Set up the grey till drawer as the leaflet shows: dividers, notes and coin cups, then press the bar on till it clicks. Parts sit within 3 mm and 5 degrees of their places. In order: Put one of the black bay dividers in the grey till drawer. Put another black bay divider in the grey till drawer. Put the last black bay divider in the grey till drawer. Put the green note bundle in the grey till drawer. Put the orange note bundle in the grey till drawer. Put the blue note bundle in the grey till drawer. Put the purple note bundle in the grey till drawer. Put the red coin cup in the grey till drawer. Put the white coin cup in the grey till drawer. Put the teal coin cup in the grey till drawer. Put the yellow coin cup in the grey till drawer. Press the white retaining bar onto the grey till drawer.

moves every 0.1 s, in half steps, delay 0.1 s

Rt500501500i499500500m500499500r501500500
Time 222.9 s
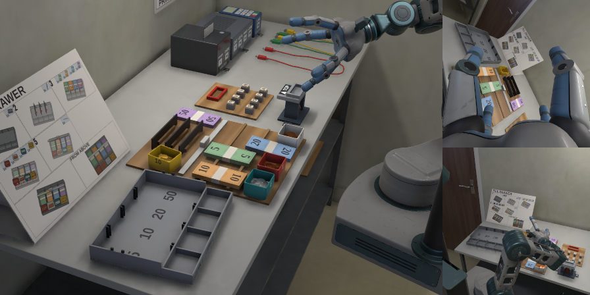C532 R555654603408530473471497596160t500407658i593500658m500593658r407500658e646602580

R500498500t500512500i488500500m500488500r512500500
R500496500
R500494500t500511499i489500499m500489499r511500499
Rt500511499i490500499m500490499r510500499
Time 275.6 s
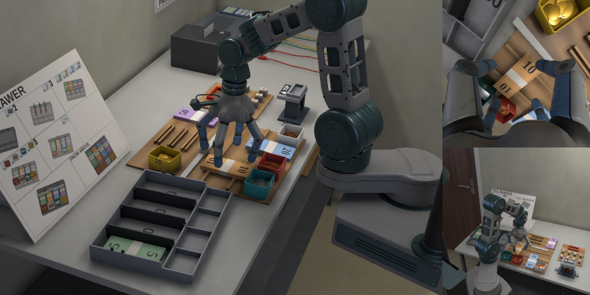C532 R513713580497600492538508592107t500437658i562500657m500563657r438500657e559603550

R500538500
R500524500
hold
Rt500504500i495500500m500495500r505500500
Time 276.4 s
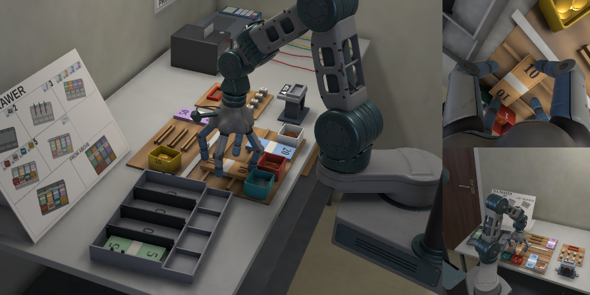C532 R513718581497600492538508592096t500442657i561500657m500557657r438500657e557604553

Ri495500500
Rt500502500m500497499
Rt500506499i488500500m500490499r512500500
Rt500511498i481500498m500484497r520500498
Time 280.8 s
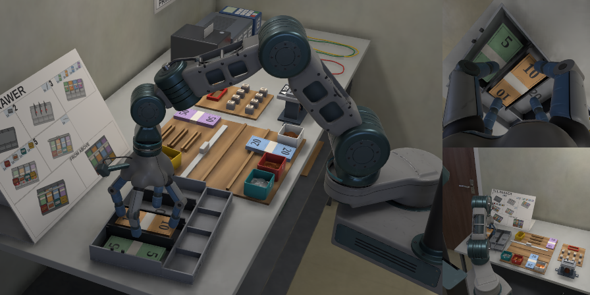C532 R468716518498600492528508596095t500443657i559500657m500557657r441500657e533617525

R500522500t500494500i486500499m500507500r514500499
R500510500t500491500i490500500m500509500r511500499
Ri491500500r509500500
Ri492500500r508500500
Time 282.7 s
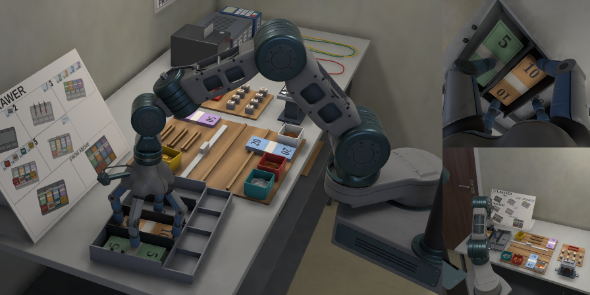C532 R468719518498600492528508596113t500434657i565500658m500566657r434500658e532618525

R509456516500504503500i503500499
R526452544500512506500i502500499
R542466575501520507500t500505500i496500500m500495500r504500500
R551478594501524510500i495500500
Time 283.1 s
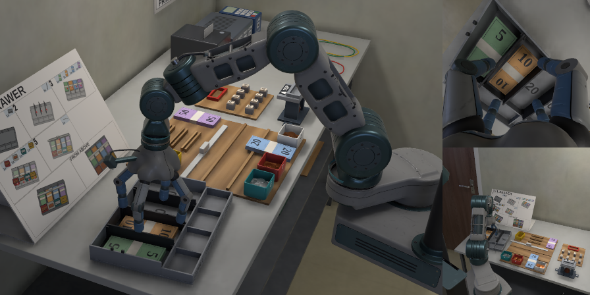C532 R473711527493600493536509593111t500435657i567500657m500565657r435500658e540611527

R555484596502524511500t500505500i495500500m500494500r504500500
R555488596501524510500t500504500i495500500m500495500r504500500
R554490597501526510500i495500500r505500500
R554490597501526510500t500504500i495500500m500495500r505500500
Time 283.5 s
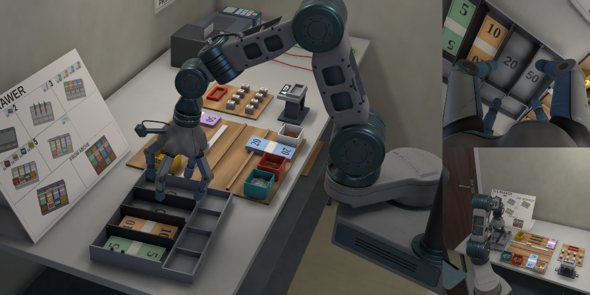C532 R485708547484599496551512585099t500441657i561500657m500559657r440500658e553604533

R554490594501524510500t500501500i497500500m500499500r502500500
R554490594501524510500i499500500
R552490596501526510500
R554490597501526510500
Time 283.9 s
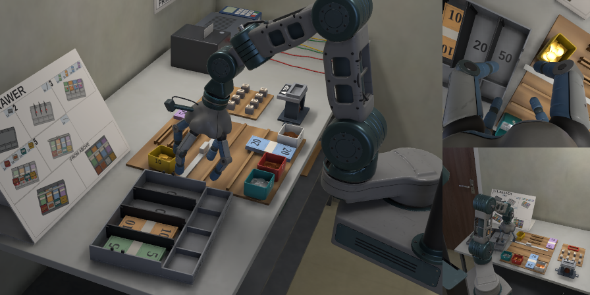C532 R496706567475597500565517574096t500442657i558500657m500557657r442500658e563601538

R552490596502524511500
R554490594502524511500
R554490594501526510500
R554490597501526510500
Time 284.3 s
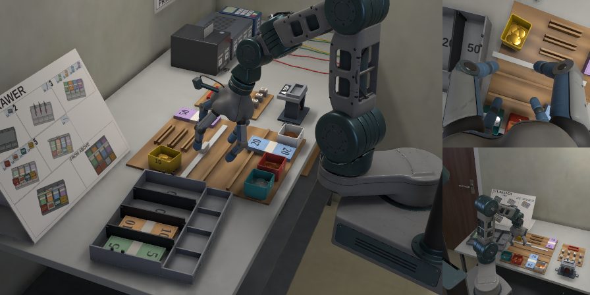C532 R508704587467594506576522562096t500442657i558500657m500557657r442500658e570600541

R552492596501524510500
R554496594501524510500
R551502591501524510500
R539516570500518508500
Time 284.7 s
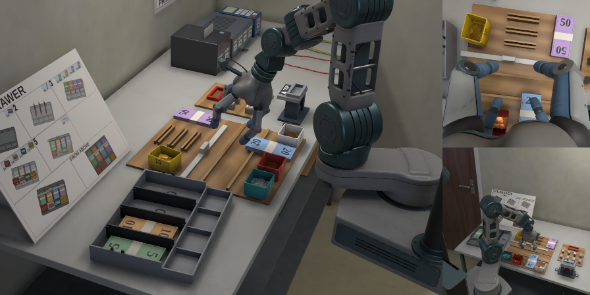C532 R519703607462592513583528548096t500442657i558500657m500557657r442500658e572600549

R524528543500512506500
R509522519
hold
R501500499
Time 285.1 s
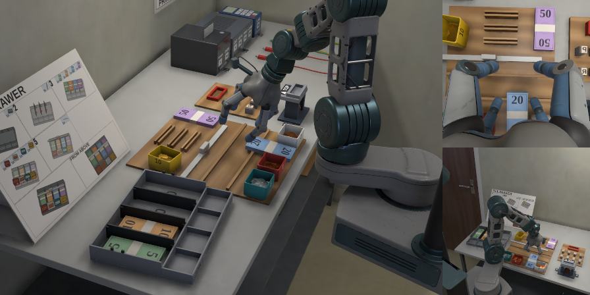C532 R522707613460591515585530543096t500442657i558500657m500558657r442500658e572600555

hold
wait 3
R499500499
hold
hold
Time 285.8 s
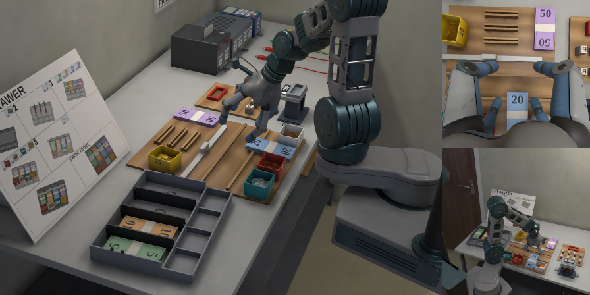C532 R522707612461591515585530543096t500442657i558500657m500558657r442500658e572600555

hold
R501520504501502501500
R503538506e485510525
R503544506e482514528
R501538501t500506500i494500500m500494500r506500500
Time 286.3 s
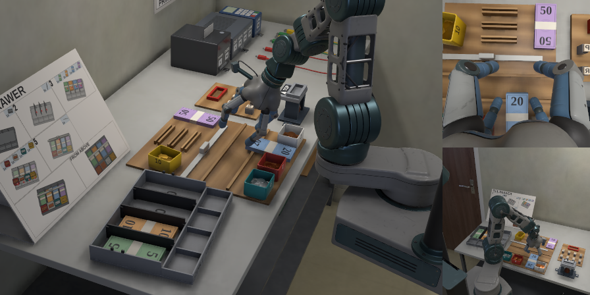C532 R523712613460590516585530543096t500442657i558500657m500558657r442500658e569602559

R503524500t500512500i488500500m500488500r512500500
R504510499t500512500i488500500m500488500r512500500
R507502496t500512500i488500500m500498500r502500500
R506502497t500512500i488500500m500502500r498500499e500504494
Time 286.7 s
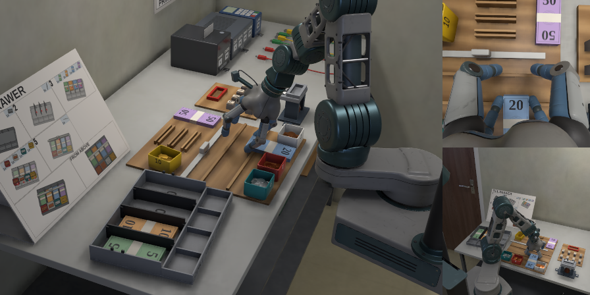C532 R523716613460590516585530543079t500454658i548500658m500551658r448500658e569603561

Rt500501499i497500499m500495499r506500498e499504493
Rt500503498i491500497m500484497r517500497
Rt500509496i482500493m500472493r528500493
Rt500516494i475500490m500466490r534500490
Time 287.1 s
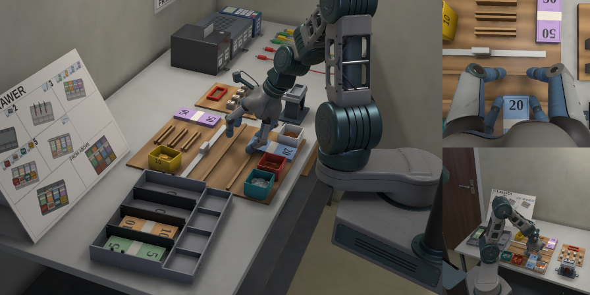C532 R524716613460590516585530543071t500461656i538500656m500551657r450500657e568603560

Ri482500493m500466490
Rt500505498i492500497r533500490
Ri499500500
R500490500t500499501i501500501
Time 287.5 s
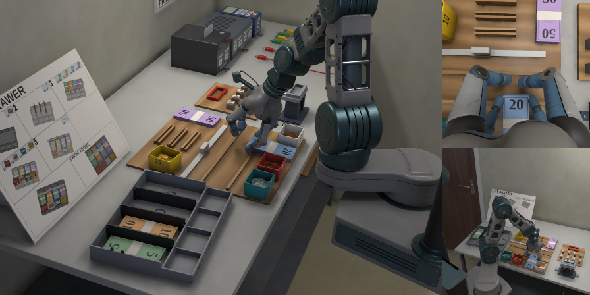C532 R524716613460590516585530543056t500475651i517500648m500550657r450500657e568603560

R500476500
R490460498499500499500
R472448496497502494500
R442460490495502488500
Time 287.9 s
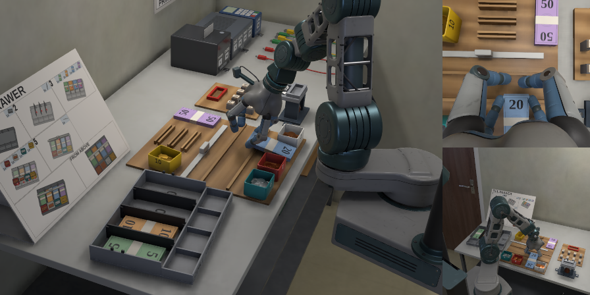C532 R523710613461591516586530542057t500474652i518500649m500550657r450500657e569602555

R413484485494502481500
R407518485494502481500
R423544487495502486500
R454552491496502490500
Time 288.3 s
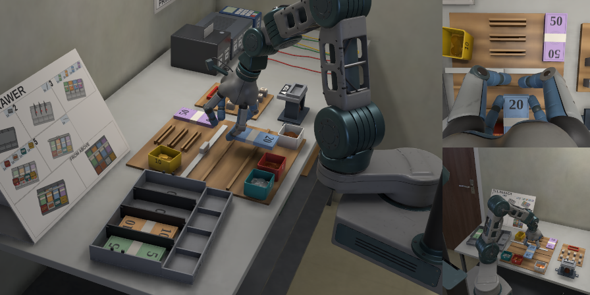C532 R506710610472595512589521540057t500474652i518500649m500550657r450500657e558605558

R482544498
R497528500
R503512500
Rt500497501i504500502m500472492r529500492
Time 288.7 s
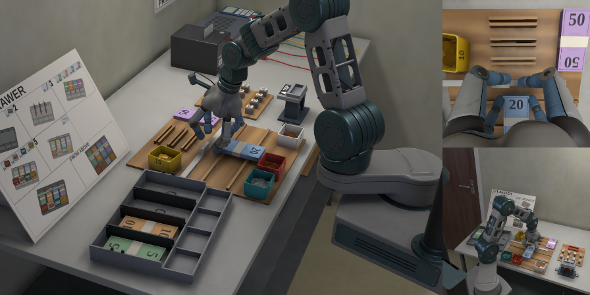C532 R502718609475596511590519539057t500474652i518500649m500550657r450500657e554608561

Rt500485504i519500506m500487497r513500497
Rt500473505i534500508m500503500r497500500
Rt500473504i535500506m500508500r492500500
Rm500508500r491500500
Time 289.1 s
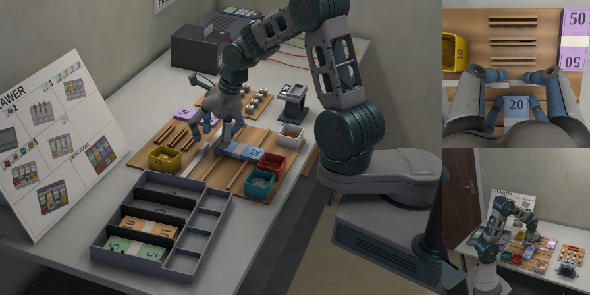C532 R502718609475596511590519539080t500453657i541500656m500552657r448500657e554608561

Rm500507500r493500500
Rm500504500r496500500
hold
Rm500503500
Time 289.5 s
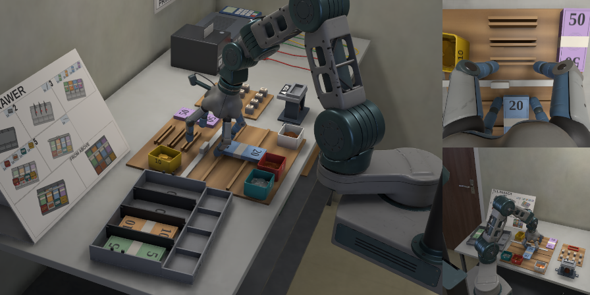C532 R502718609475596511590519539096t500442658i558500657m500557657r443500657e554608561

Rm500504500
hold
Rr497500501
Rr496500501
R504490499500496500500
R509474498500492497500t500499500i501500500m500505501r495500500
R517466495499482496500t500495500i505500500m500507500r491500500
R523470493499472493500m500503500r496500500
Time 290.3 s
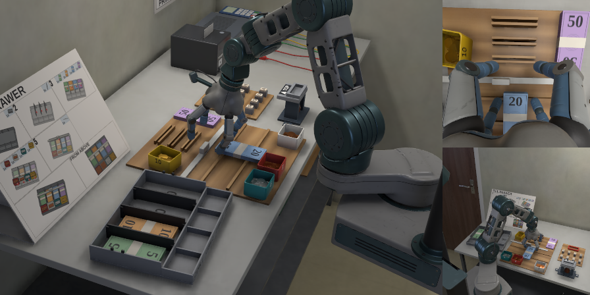C532 R504713609476597509588518545103t500440658i559500657m500562658r438500658e557606560

R527480491496466490500r499500500
R527484488496464490500
R529488490496464490500
R530488489496466490500
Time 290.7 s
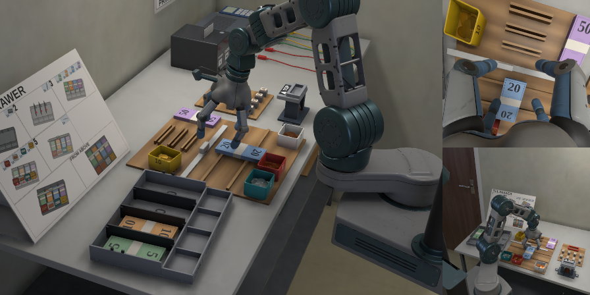C532 R510709606481598501574513566107t500437658i563500657m500563657r436500658e559605559

R530490489496466490500
R529490490498466489500
R529492490498464489500
R529494490496464490500
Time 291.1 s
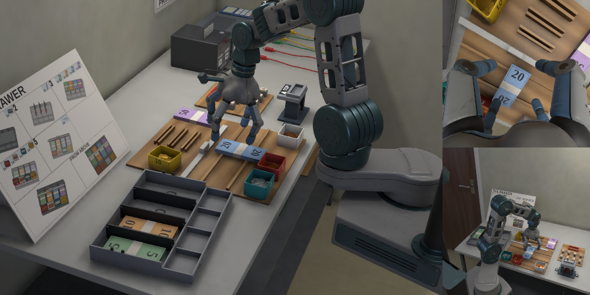C532 R516707604489599496556510582107t500437658i563500657m500563657r437500658e561604559

R526500490496468490500
R523508493498474491500
R516510494499482493500
hold
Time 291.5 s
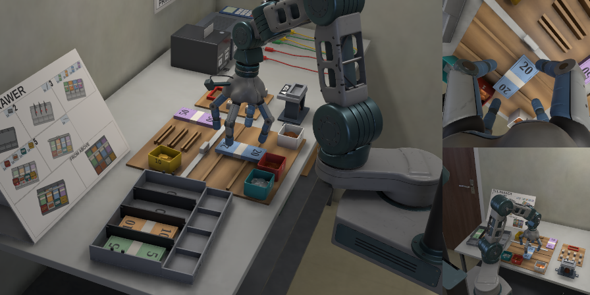C532 R521708602496600492539509592107t500437658i563500657m500563657r437500658e561604560

R501500499500498500500
hold
hold
R503512500
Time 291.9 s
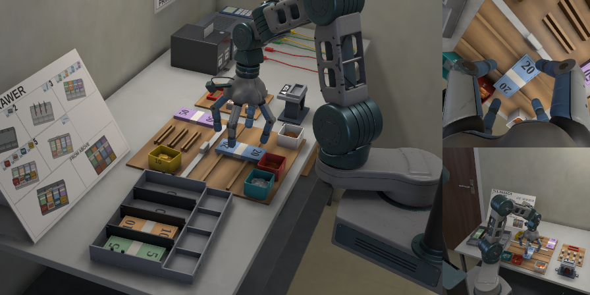C532 R521708601496600492538509592107t500437658i563500657m500563657r437500658e561603559

R506532497
R506544497500502500500
R504544499
R503530500
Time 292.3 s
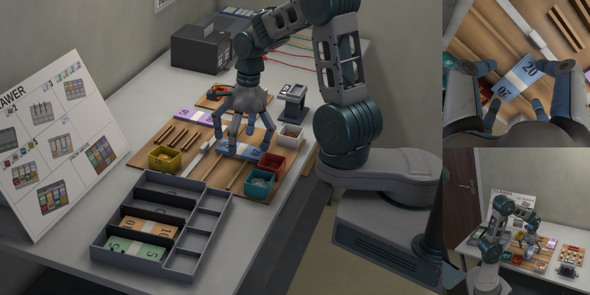C532 R522716601496600492539509592107t500437658i563500657m500563657r437500658e559605563

R500514500
hold
Rt500505500i495500500m500495500r505500500
Rr506500500
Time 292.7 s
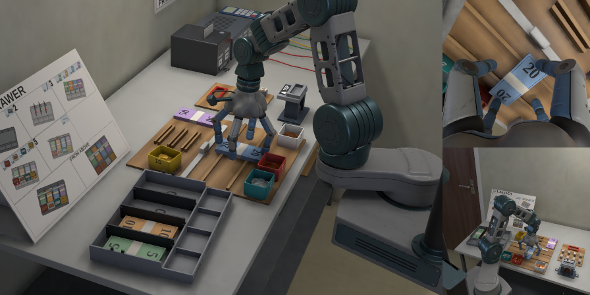C532 R522718601496600492539509592105t500438658i562500657m500563657r437500658e558605563

R500502500500500500500t500505500i495500500m500495500r505500500
Rt500505500i495500500m500495500r505500500
Ri495500500m500495500r505500500
Rt500503500i495500500m500496500r505500500
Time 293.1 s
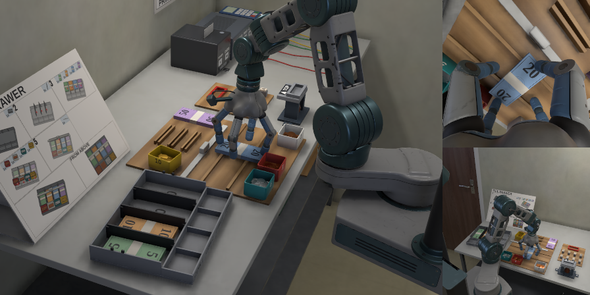C532 R522718601496600492539509592093t500445658i560500657m500556658r438500657e558605563

Ri500500501r505500500
Rr505500500
Ri499500500m500499500r501500500
Rt500505499i492500499m500493499r506500500
Rt500509498i485500498m500486498r513500499
Rt500513497i478500497m500480496r521500497
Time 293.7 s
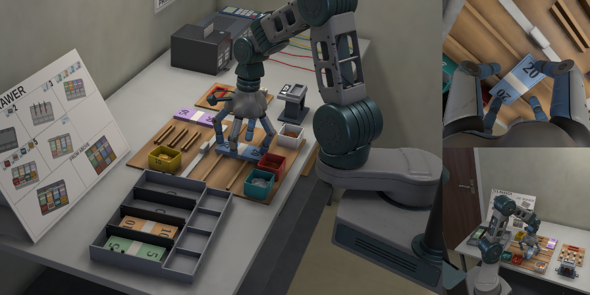C532 R522718601496600492539509592083t500449657i559500657m500551657r441500657e558605563

Rt500495501i494500500m500505501r506500500
Rt500491502r507500500
Ri492500500r508500500
Ri491500500r509500500
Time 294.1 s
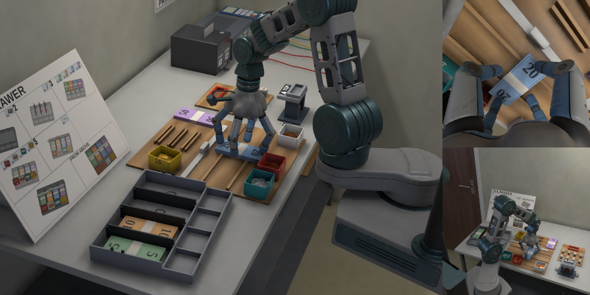C532 R522718601496600492539509592083t500447657i559500657m500550657r441500657e558605563

Ri490500500r510500500
R500500500i489500500r511500500
R500488500i488500500r512500500
R499470499i487500500r513500500
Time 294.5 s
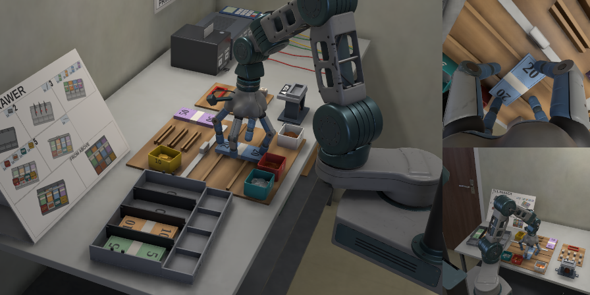C532 R522717601496600492539509592088t500446658i559500658m500553658r441500658e559605563

R499442499i486500499
R493428490i485500498r514500499
R473440462500498500500i484500498r515500499
R452460433500496500500t500496500i487500498m500505500r512500499
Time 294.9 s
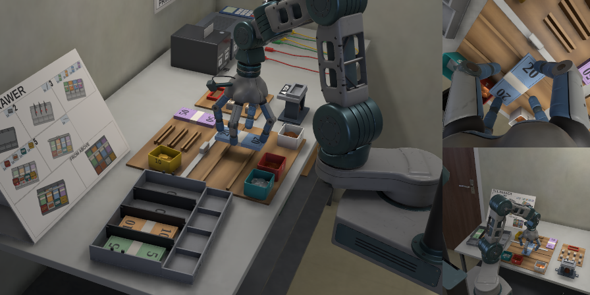C532 R520704598496600492539509592088t500446658i559500658m500553658r441500658e563602556

R440482417499496499500r513500498
R437494414499496499500
R439502415500496500500i487500498e478506461
R439502412500496500500e478508461
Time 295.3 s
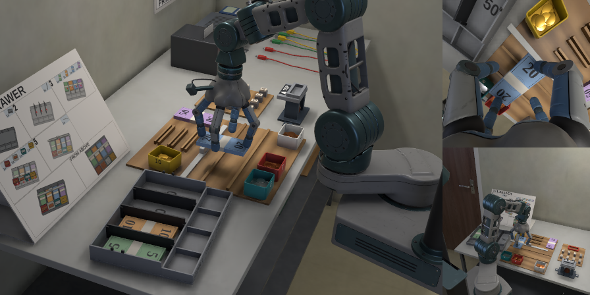C532 R507702580497600492536508593096t500442658i559500658m500558658r441500658e559603547

R440502411499496501500r514500498e476508465
R439502415499496501500
R439502415501494501500i486500498
R439504412r514500498
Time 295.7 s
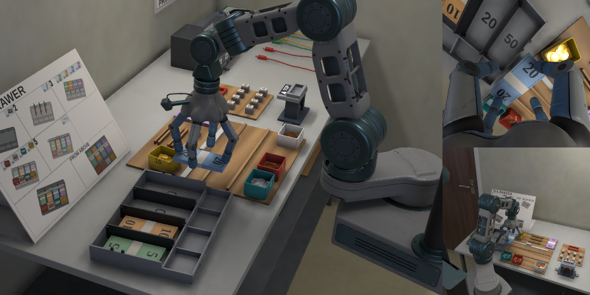C532 R493703562497600492533508594096t500442658i559500658m500558658r441500658e553605540

R439504412499496501500
R439504412499496501500i485500498r515500498
R439506415499496501500
R444512421499496501500r515500498
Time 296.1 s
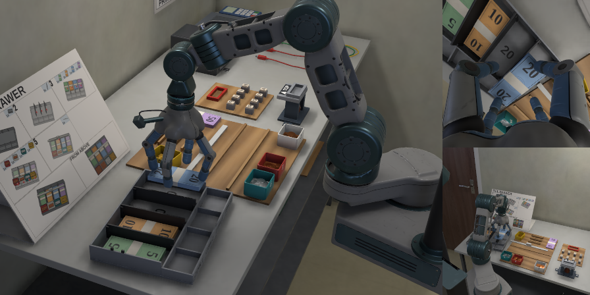C532 R480704544498600492531509595096t500442658i559500658m500558658r441500658e545608534

R459524443r516500498
R476528465500498503500i484500497r516500497
R491518487
R497506497
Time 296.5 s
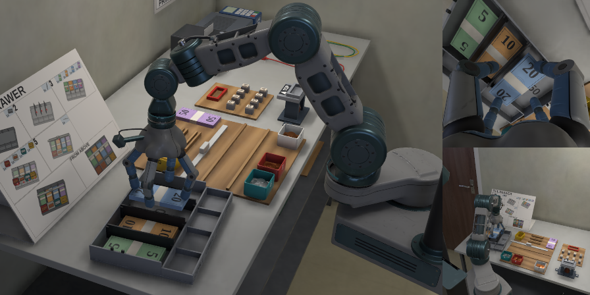C532 R473709535497600492529509595096t500442658i559500657m500558658r441500657e539612531

R501500501500500500500i483500498
Rr517500498
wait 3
Ri482500498r518500498
hold
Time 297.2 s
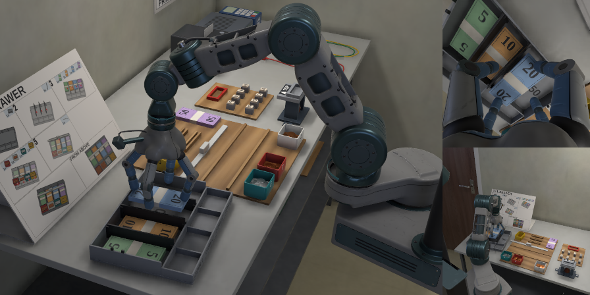C532 R474709535497600492529509595096t500442658i559500657m500558658r441500657e539612531

hold
R500512503
R498528504500500497500i481500499r519500498
R499540501
R499542501
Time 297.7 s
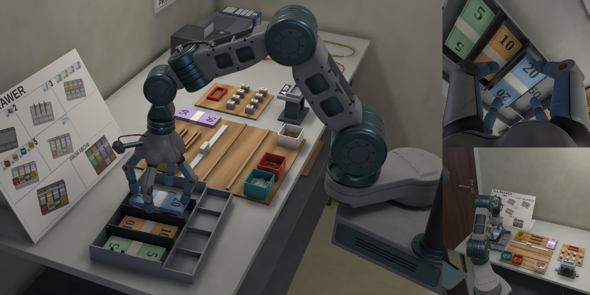C532 R473714536499600492529508595096t500442658i559500658m500558658r441500657e537614532

R501532499i480500498r519500498
R500522500t500494500i486500499m500506500r513500500
R500510500t500492500i490500499m500508500r510500500
Rt500493500i491500499r509500500
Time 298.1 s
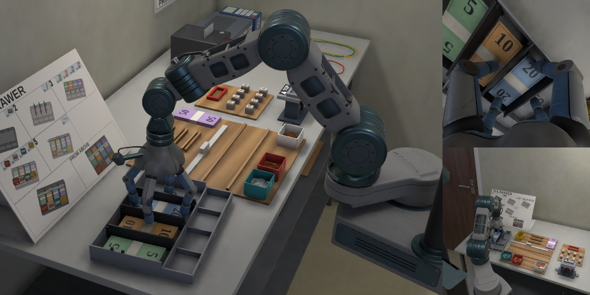C532 R473719535498600492529508595105t500437658i559500658m500562658r441500658e535616532

Ri493500500r507500500
Ri494500500r506500500
Ri496500500r505500500
Ri497500500r503500500
Ri499500500r502500500
Ri500500499r501500500
Ri502500500r499500500
Ri503500500r495500500
Ri505500500r493500500
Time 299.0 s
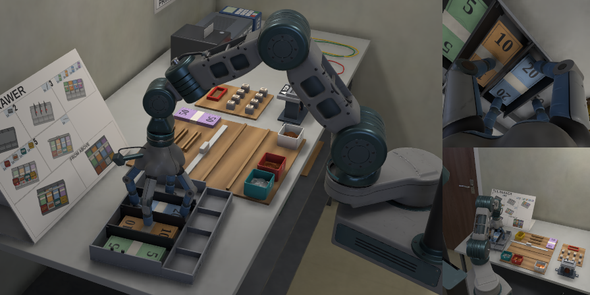C532 R473719536498600492529508595112t500434658i560500658m500565658r440500658e535615532

Ri506500500r493500500
hold
hold
hold
R501478507
